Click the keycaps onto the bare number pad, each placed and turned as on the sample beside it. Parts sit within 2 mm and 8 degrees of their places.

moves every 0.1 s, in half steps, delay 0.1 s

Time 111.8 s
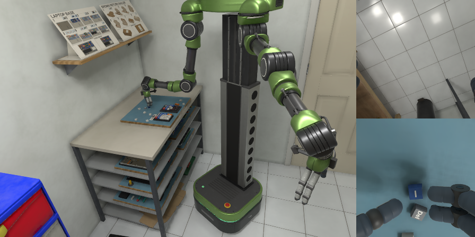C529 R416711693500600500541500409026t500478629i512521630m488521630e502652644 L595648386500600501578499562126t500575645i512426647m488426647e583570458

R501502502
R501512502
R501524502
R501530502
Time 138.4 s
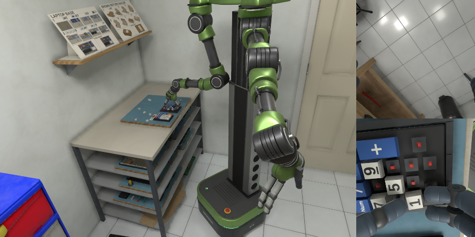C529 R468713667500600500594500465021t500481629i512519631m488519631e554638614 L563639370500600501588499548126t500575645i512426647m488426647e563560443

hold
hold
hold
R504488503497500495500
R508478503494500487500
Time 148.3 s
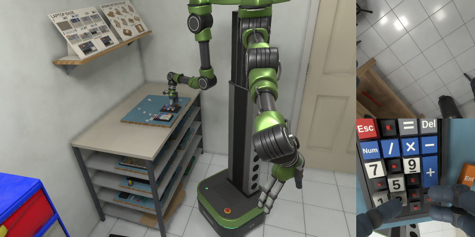C529 R471710676505599513534486593026t500478630i512521631m488521631e534643625 L563639370500600501588499548126t500575645i512426647m488426647e563560443

R502536504
R503534505
R502528508t500496506
R503508510t500494507
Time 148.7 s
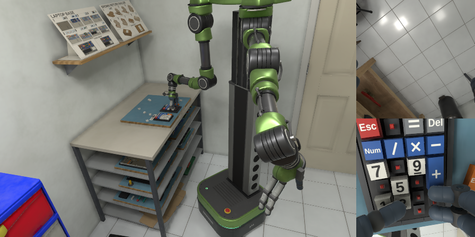C529 R471712675504599512534487593022t500482624i512521631m488521631e534643625 L563639369500600501588499548126t500575645i512426647m488426647e563560443

R503488510t500493509
R498480510t500492509
R487478506500502500500t500493507
R464484500498504501500
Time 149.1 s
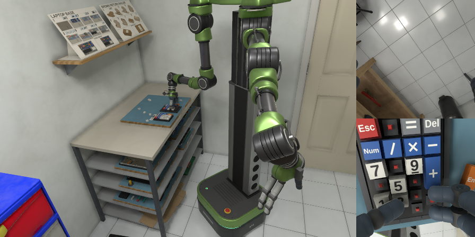C529 R471710676505599512534487593026t500477631i512521631m488521631e534643625 L562639370500600501588499548126t500575645i512426647m488426647e563560443

R437488495496506502500t500497502
R406494490495508503500t500502498
R379496490493510504500t500504496
R363500489491510504500
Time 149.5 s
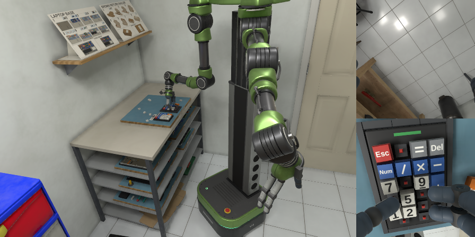C529 R463708675504599511536488592030t500474633i512521631m488521631e531644629 L563639370500600501588499548126t500575645i512426647m488426647e563560443

R354500489491512504500
R352500488491512504500
R352498488491512504500
R353498487489512505500
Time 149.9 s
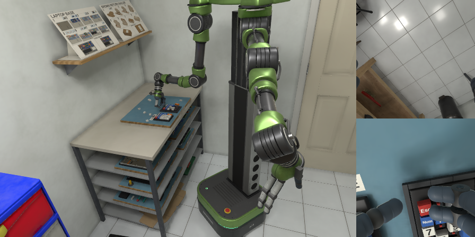C529 R440709673504600507542492590026t500478630i512521631m488521631e517643639 L563639370500600501588499548126t500575645i512426647m488426647e563560443

R358500487490510507500
R375510490492510506500
R398518492494508505500
R436518496
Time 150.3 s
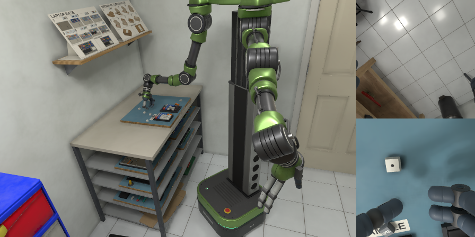C529 R418709671502600502547498588026t500478630i512521631m488521631e500638646 L563639370500600501588499548126t500575645i512426647m488426647e564560443

R468512498
hold
hold
hold
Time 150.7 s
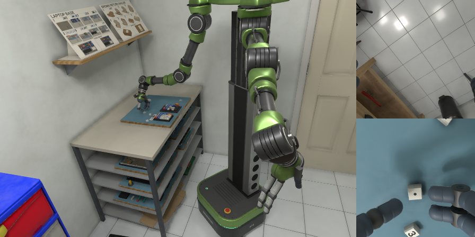C529 R409711671500600500549500587026t500478630i512521631m488521631e493635649 L562639370500600501588499548126t500575645i512426647m488426647e564560443

R501500502
R501502502
R501512502
R503522501
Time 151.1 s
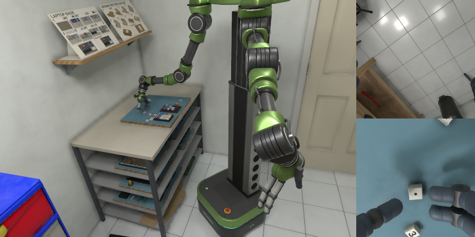C529 R409711670500600500549500587026t500478630i512521631m488521631e493635649 L563639370500600501588499548126t500575645i512426647m488426647e564560443

R503528501
R502526504t500505500i500496500m500495500
R502520504i500495500
R501514502t500505500i500495500m500495500
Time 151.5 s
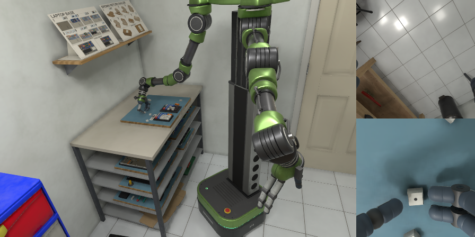C529 R409716670500600500549500587022t500480630i512519631m488519631e492635650 L563639370500600501588499548126t500575645i512426647m488426647e564560443

Rt500505500i500495500m500495500
Rt500502500i500498500m500498500
R501500502t500503498i500498499m500498499
R501496502t500503498i500498499m500498499
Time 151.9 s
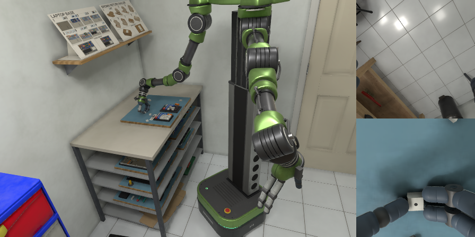C529 R409717670500600500549500587013t500485630i512515631m488515631e492634650 L563639370500600501588499548126t500575645i512426647m488426647e564560443

R501492502t500504498i500497499m500497499
R504484503t500503499m500497499
R508468503
R517454503
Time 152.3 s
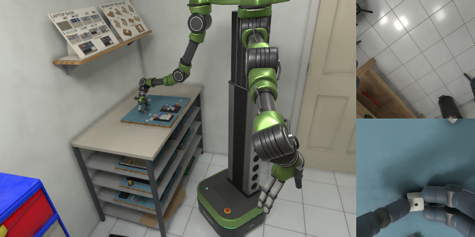C529 R409716670500600500549500587011t500486629i512515631m488514631e492635649 L563639370500600501588499548126t500575645i512426647m488426647e564560443

R540452505500498500500
R570460506500494500500
R605476509500492500500
R632488511499490498500
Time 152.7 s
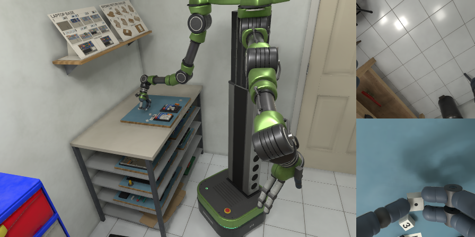C529 R414709671500600500548500587011t500486629i512514631m488514631e498637647 L563639370500600501588499548126t500575645i512426647m488426647e564560443

R649496514499490498500
R656498513499490498500
R660500513500490500500
R659500511500490500500
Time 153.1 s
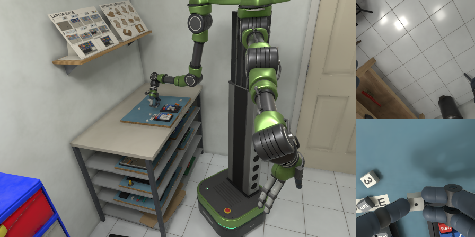C529 R436708672500600500544500590011t500486629i512514631m488514631e515642641 L563639370500600501588499548126t500575645i512426647m488426647e564560443

R659500511499490498500
R655502511499490498500
R637506511499490498500
R612512510501492497500
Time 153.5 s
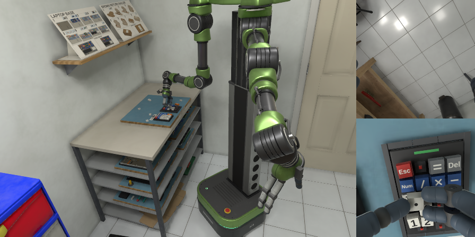C529 R461707674499600500539501592011t500486629i512514631m488514631e529644630 L563639370500600501588499548126t500575645i512426647m488426647e563560443

R571510508
hold
R513504505
hold
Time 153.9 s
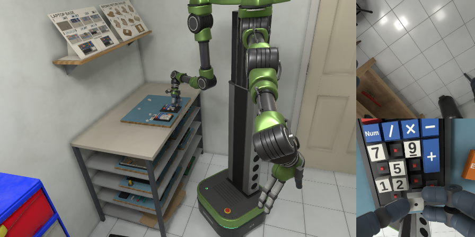C529 R475709674500600500536500593011t500486629i512514631m488514631e534643624 L563639370500600501588499548126t500575645i512426647m488426647e563560443

hold
hold
R502506504500496500500
R502512504500492500500
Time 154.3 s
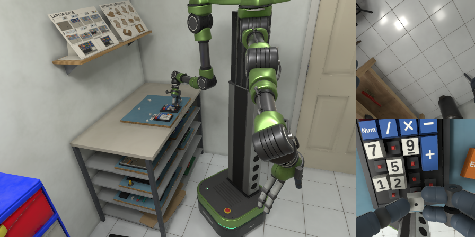C529 R475709674500600500535500593011t500486629i512514631m488514631e534643624 L563639370500600501588499548126t500575645i512426647m488426647e563560443

R502518504
R502522504t500501500i500497498m500497498
R501518502
R501512502i500498499m500498499
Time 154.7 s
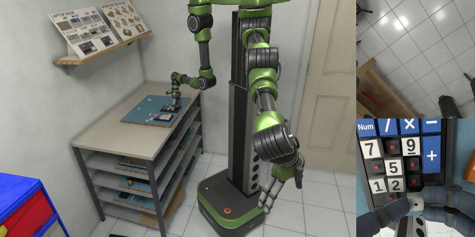C529 R476712675501600500532500595012t500485629i512514630m488514631e533643624 L563639370500600501588499548126t500575645i512426647m488426647e563560443

Ri500499500m500499500
Rt500500499i500501500m500501500
Rt500498499i500503500m500503500
Rt500497499i500504500m500504500
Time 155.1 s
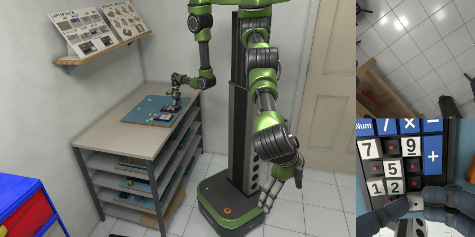C529 R476713675500600500532500595013t500485629i512515631m488514631e533643624 L563639370500600501588499548126t500575645i512426647m488426647e563560443

Rt500495500i500505500m500505500
Rt500495500i500505500m500505500
Rt500496501i500503500
hold
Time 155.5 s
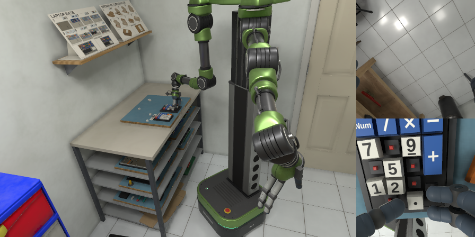C529 R476713675500600500532500595023t500480629i512520631m488520631e533643624 L563639370500600501588499548126t500575645i512426647m488426647e563560443

hold
R502498504
R503488505504500500500
R503478510512500497500
R505478520519500493500
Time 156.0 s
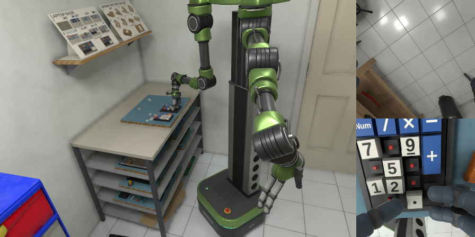C529 R476712675501600501532499595025t500478630i512521631m488521631e533643624 L563639370500600501588499548126t500575645i512426647m488426647e563560443

R508484530523500493500
R507496528517500494500
R507506519
R503516510
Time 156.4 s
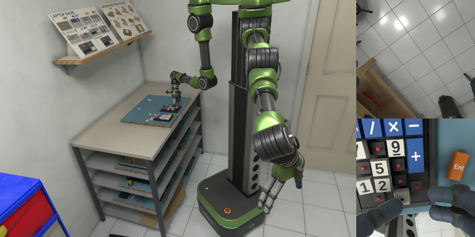C529 R477709678504599512532488594025t500478630i512521631m488521631e535643623 L563639370500600501588499548126t500575645i512426647m488426647e563560443

R502526504502500499500
R502530504
R502536504t500498501
R503534505t500497503
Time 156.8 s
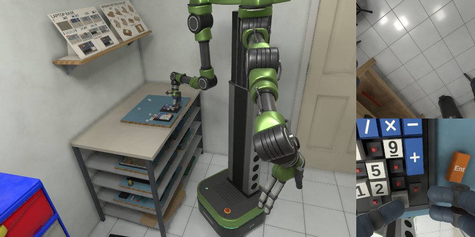C529 R477711678504599513532487594023t500481626i512521631m488521631e535643623 L563639370500600501588499548126t500575645i512426647m488426647e563560443

R502526508t500495505
R503506510t500494507
R503488510t500496507i500498500m500498500
R503478514500504500500t500496504m500498499
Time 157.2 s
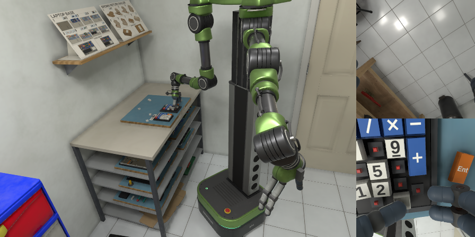C529 R477712678504599512532487594022t500481625i512521631m488521631e534643624 L563639369500600501588499548126t500575645i512426647m488426647e563559443

R502478521498508501500t500499502i500497499m500497499
R498482541493522504500t500502499i500497499m500497499
R495488563486536507500
R494504579482546509500t500501501i500501501m500501501
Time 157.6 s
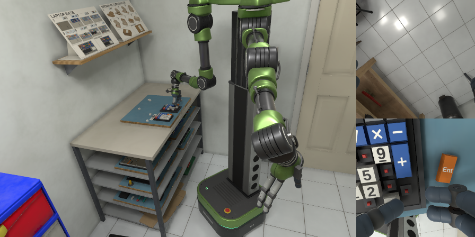C529 R477709683504599510538489592021t500480628i512518630m488518630e533643624 L562638370500600501588499548126t500575645i512426647m488426647e563560443

R494518583480548510500
R496520564486536507500
Ri500501500
hold
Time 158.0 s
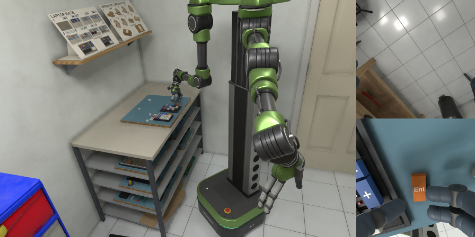C529 R476711693501600500559500581021t500480629i512519631m488519631e527644633 L563639370500600501588499548126t500575645i512426647m488426647e563560443

hold
hold
hold
R501514502
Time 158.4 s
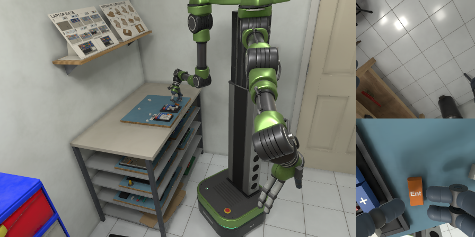C529 R476711694500600499560500580022t500480630i512519631m488519631e526643634 L563639370500600501588499548126t500575645i512426647m488426647e563560443

R502526504
R502532504
R501530502t500504500i500496500m500496500
R501522502t500505500i500495500m500495500
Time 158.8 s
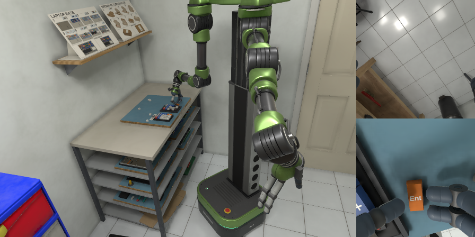C529 R476715694500600499560500580021t500481630i512518631m488519631e526643635 L563639370500600501588499548126t500575645i512426647m488426647e563560443

R501516502t500505500i500495500m500495500
Rt500501500i500499500m500499500
Rt500503499i500498499m500498499
R501502502t500503498
R501498502i500498499m500497499
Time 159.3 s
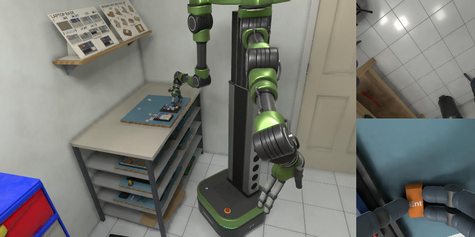C529 R476717694500600500560500580012t500485629i512515630m488515630e526643635 L563639370500600501588499548126t500575645i512426647m488426647e563560443

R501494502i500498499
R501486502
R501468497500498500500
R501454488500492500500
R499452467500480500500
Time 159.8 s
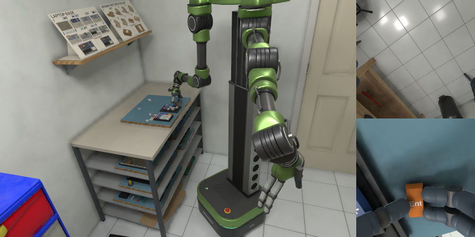C529 R476715694500600500560500580011t500486629i512514630m488514631e526643634 L563639370500600501588499548126t500575645i512426647m488426647e563560443

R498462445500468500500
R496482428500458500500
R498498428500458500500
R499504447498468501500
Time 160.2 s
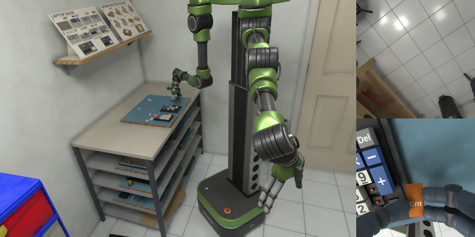C529 R475708687500600500548500588011t500486629i512514630m488514631e529644630 L563639370500600501588499548126t500575645i512426647m488426647e563560443

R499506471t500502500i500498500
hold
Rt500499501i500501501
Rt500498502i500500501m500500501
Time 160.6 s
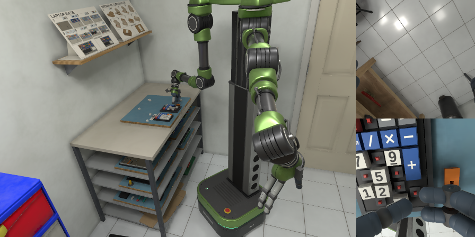C529 R475709680500600500535500593007t500488628i512512630m488512630e531643627 L563639370500600501588499548126t500575645i512426647m488426647e563560443

R501500502500500500500
R502500504500504500500t500494501i500504501m500505501
R502498508500520500500t500487500i500513500m500513500
R503496514500542500500t500483500i500518500m500518500
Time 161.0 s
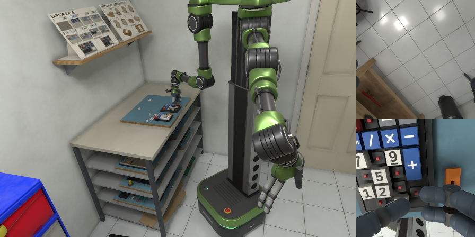C529 R475709680500600500536500593013t500484630i512514631m488514631e531643627 L563639370500600501588499548126t500575645i512426647m488426647e563560443

R504496522500570500500m500514500
R506496526500592500500i500508500
R508498530500604500500
R508500530500610500500
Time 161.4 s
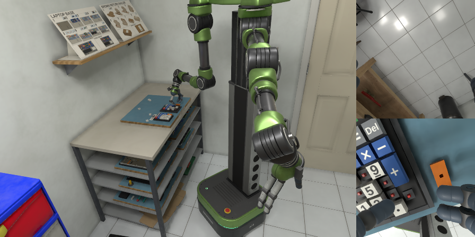C529 R476708683500600500568500573044t500469630i512530631m488530631e532643625 L563639370500600501588499548126t500575645i512426647m488426647e563560443

R506500530501612502500
R506500530501612502500
R507500532501612502500
R506502530501610502500
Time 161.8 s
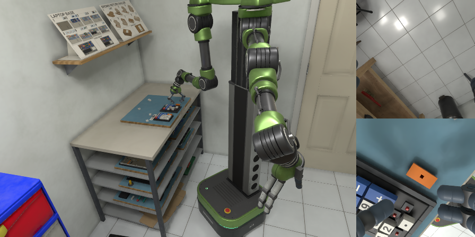C529 R477708688500600500599500514044t500469630i512530631m488530631e536642617 L563639370500600501588499548126t500575645i512426647m488426647e563560443

R505512529501596502500
R504522522501578502500
R502522517501550502500
R502516508500528500500
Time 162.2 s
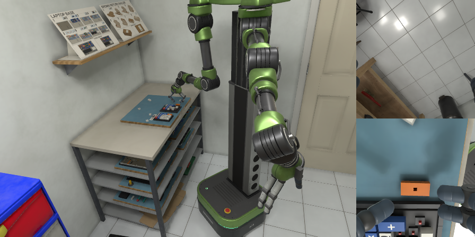C529 R477711692500600500595500468044t500469630i512530631m488530631e538641614 L563639370500600501588499548126t500575645i512426647m488426647e563560443

hold
hold
hold
hold
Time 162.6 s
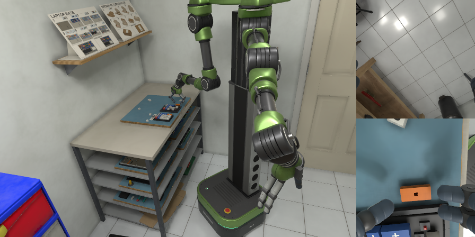C529 R477712692500600500593500463044t500469630i512530631m488530631e539641614 L563639370500600501588499548126t500575645i512426647m488426647e563560443

R502510504
R502522504
R502528504
R501528502t500505500i500496500m500495500
R501522502i500495500
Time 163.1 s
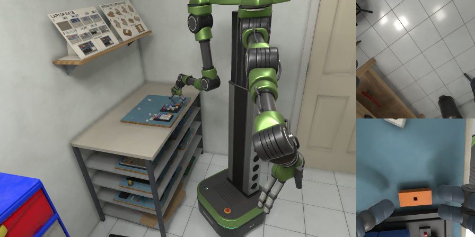C529 R478715692500600500593500463044t500469630i512530631m488530631e538641614 L563639370500600501588499548126t500575645i512426647m488426647e563560443

R501516502t500505500i500495500m500495500
Rt500505500i500495500m500495500
Rt500501500i500499500m500499500
R501500502t500502498i500499499m500498499
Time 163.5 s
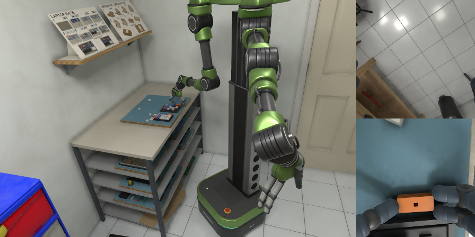C529 R478717692500600500593500463034t500474630i512525631m488525631e538641615 L563639370500600501588499548126t500575645i512426647m488426647e563560443

R499498503t500503498i500498499
R499492503t500504498m500497499
R500486504
R502480504
R503474501
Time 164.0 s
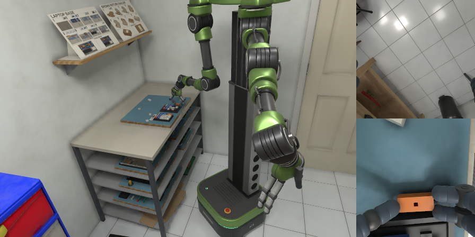C529 R477715692500600500593500463032t500475629i512525630m488525631e538641615 L563639370500600501588499548126t500575645i512426647m488426647e563560443

R501470502
R499466503502500499500
R496472506510494502500
R490480512521484503500
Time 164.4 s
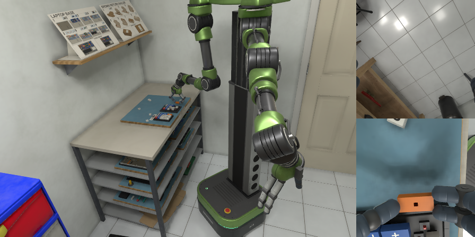C529 R477711692500600500593500463032t500475629i512525630m488525631e539641614 L563639370500600501588499548126t500575645i512426647m488426647e563560443

R482486518542470508500
R475488526559456511500
R472490529571448514500
R469490533578444513500
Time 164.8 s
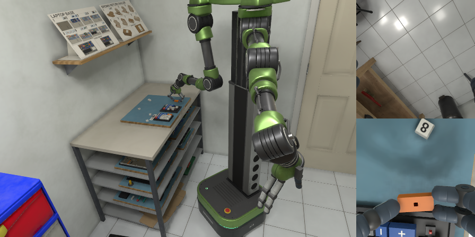C529 R474708695494597522597510480032t500475629i512525630m488525631e542640610 L563639370500600501588499548126t500575645i512426647m488426647e563560443

R469496533578444513500
R469500533576444514500
R471504536574446515500
R471506536574448515500
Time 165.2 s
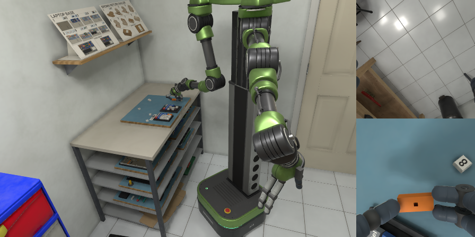C529 R469707700475580555597518517032t500475629i512525630m488525631e545638606 L563639370500600501588499548126t500575645i512426647m488426647e563560443

R472508538576446514500
R470510539579444515500
R472510538574448515500
R476508534562456514500
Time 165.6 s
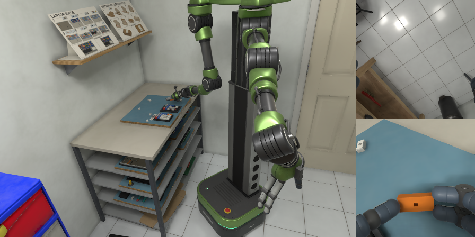C529 R464709706451552570585511551032t500475629i512525630m488525631e540640608 L563639370500600501588499548126t500575645i512426647m488426647e563560443

R483512524545470509500
R492520515
R496526506
R499524503t500502500m500497499
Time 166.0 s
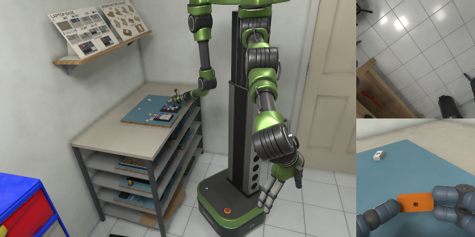C529 R461710709438532572576501566032t500475629i512525630m488525631e534642616 L563639370500600501588499548126t500575645i512426647m488426647e563560443

R499516503t500501500i500499500m500499500
Rt500499500i500501500m500501500
R501504502500500500500t500499500i500502500m500502500
Rt500497500i500503500m500503500
